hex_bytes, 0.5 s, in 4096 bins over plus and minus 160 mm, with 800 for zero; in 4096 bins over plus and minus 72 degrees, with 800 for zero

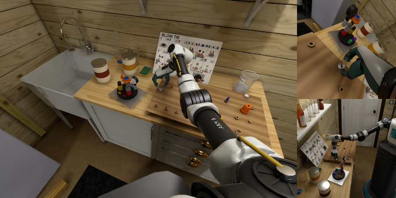R 77 553 614, 0 100 0, -99 0 15, 35, tips 15 22 124, 24 72 125, 6 72 125, -10 41 66, -21 39 60. Base. Head -21 48. Camera 1548, 0 75 67, 100 0 0

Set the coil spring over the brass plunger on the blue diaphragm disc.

7FE8018AB800800800A34800800800800800800800800800800800800800800800800800800800800
